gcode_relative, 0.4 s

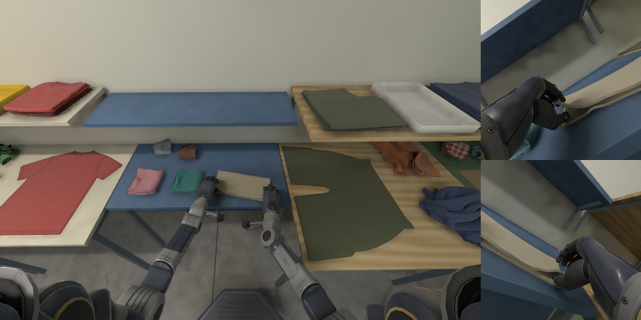R 552 -120 832, 71 -3 -70, 70 -10 71, 22, tips 15 28 124, 21 65 125, 4 65 125, -12 64 122, -27 66 109. L 602 119 828, 68 -20 -70, -70 10 -71, 20, tips 15 -30 124, 21 -66 125, 4 -64 125, -13 -65 122, -28 -67 109. Base. Head 0 48. Camera 112 0 1567, 67 0 -75, 0 -100 0

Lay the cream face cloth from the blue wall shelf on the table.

T1 G91 G1 X-3.9 Y0.3 Z1.9 A0.0 B0.0 C0.0 S20.1
T2 G91 G1 X-1.9 Y0.3 Z3.3 A0.0 B0.3 C0.0 S21.3
T2 M100 (index) 0.8 1.3 -0.3
